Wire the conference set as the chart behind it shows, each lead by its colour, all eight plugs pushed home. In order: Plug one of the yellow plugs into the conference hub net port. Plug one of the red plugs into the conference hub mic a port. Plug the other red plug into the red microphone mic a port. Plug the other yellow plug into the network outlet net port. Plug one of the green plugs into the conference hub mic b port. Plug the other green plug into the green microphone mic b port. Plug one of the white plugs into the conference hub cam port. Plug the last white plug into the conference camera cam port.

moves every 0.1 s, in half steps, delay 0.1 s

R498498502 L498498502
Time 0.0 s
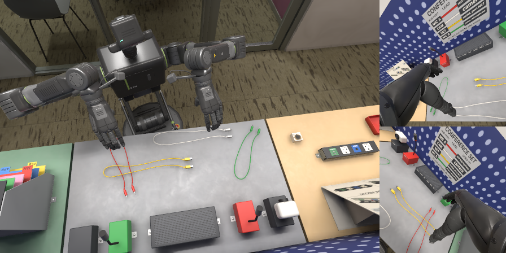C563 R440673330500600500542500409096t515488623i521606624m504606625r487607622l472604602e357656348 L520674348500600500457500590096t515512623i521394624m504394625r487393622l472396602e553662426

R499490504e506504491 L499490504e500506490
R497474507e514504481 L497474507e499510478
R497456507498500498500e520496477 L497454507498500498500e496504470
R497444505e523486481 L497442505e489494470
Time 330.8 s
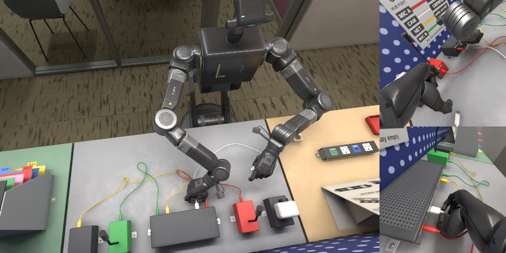C563 R516752279502589454400501496003t518534606i519560608m506544572r490540563l479540556e481691350 L579734310482598488541518589040t515492619i515418616m506456574r490460566l479461560e659708386

Rl500500502 Lt501488494i501510498
Rt499498501r500500501 Lt500490498i501511500
Rl500500501 Lt501489499i501505499
Rl500500501 Li501505499
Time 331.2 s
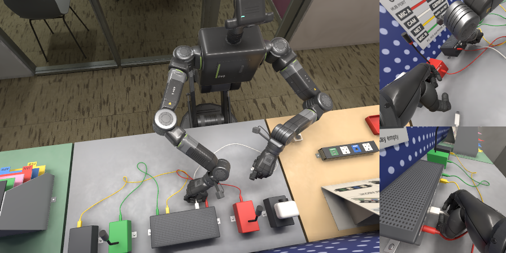C563 R516752279503589454400501496005t518533606i518561608m506543574r490540566l478540558e481691350 L579734310482598488541518589019t517478607i517431608m506456574r490460566l479461560e659708386

Lt501495500
Lt499506499i500504499r500500499l500500499
Rl501499501 Lt500505500i500501500
Lt500499500i500501501
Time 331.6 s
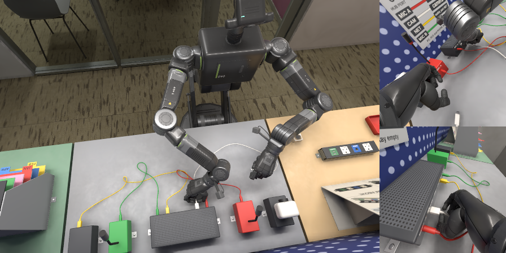C563 R516752279503589454400501496005t517533607i518561608m506543574r490540566l478540559e481691350 L579734310482598488541518589011t517471606i518436607m506456574r490460566l479461560e659708386

Rt500499500 Lt501497501
Lt500496500i500501500
Lt500497499i500504499
R501496504 Lt500499500i500500499
R499490506 Lt500499499i500502499
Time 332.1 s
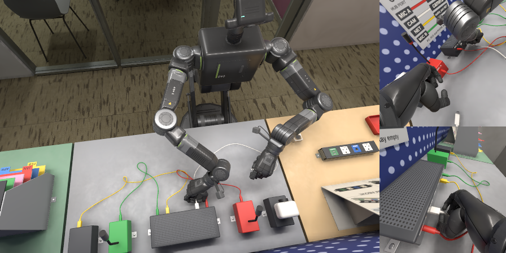C563 R516752279503589454400501496004t517533606i518561608m506543574r490540566l479539560e481691350 L579734310482598488541518589009t517471606i518437608m506456574r490460566l478461559e659708386

R497480513 Lt500499500i500499500
R492468522 Lt500499500
R490460531498496500500t500501500
R492458539498488500500t500501500
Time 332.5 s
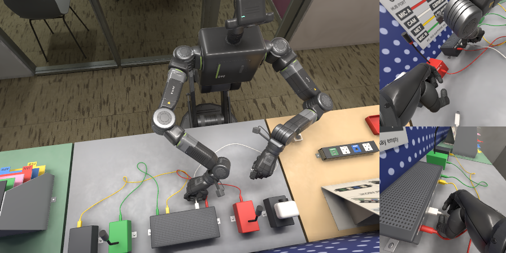C563 R515749281503589454400501495005t517532606i518561608m506543574r490540566l479539560e479689350 L579734310482598488541518589008t517469606i518437607m506456574r490460566l478461559e659708386

R496466540500476500500
R499480535500468498500
R502492528500462498500
R503496526498460498500
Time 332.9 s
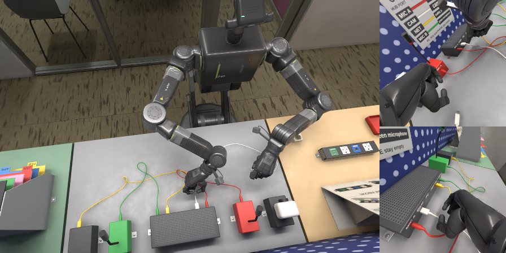C563 R515742288509588454402501482005t517533606i518561608m506543574r490540566l479539560e469685353 L579734311482598488541518589008t517469606i518437607m506456574r490460566l478461559e659708386

R503496526498458498500
R503496526498458498500
R503494526498458498500 L503498503500496500500
R505494525498460498500 L508500509500488502500
